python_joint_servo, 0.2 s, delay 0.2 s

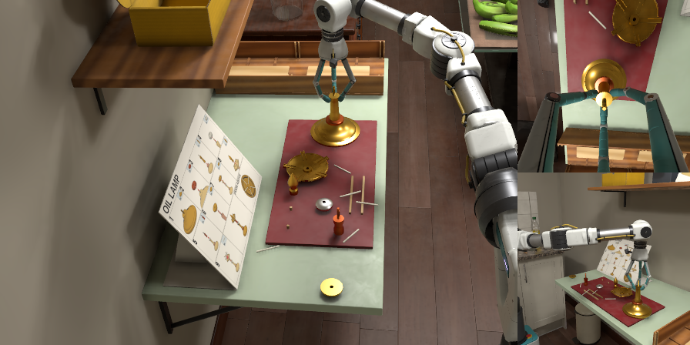R joints -13 101 18 46 -83 95 169, 404 -793 964, 0 -2 -100, 87 -49 1, 26, tips 0 -19 199, 18 10 199, -17 10 199. Torso joints 267. Base. Camera 384 891 2134, 12 -75 -65, -99 -8 -10
arm.servo_j([-0.230, 1.759, 0.322, 0.799, -1.443, 1.659, 2.951])
arm.gripper.move(0.026)
arm.move_thumb(0.000, -0.019, 0.199)
arm.move_index(0.018, 0.010, 0.199)
arm.move_middle(-0.017, 0.010, 0.199)
torso.move(0.267)
base.move(0.000, 0.000, 0.000)

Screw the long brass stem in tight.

arm.servo_j([-0.233, 1.757, 0.331, 0.797, -1.447, 1.662, 2.771])
arm.gripper.move(0.029)
arm.move_thumb(0.000, -0.021, 0.199)
arm.move_index(0.019, 0.010, 0.199)
arm.move_middle(-0.018, 0.010, 0.199)
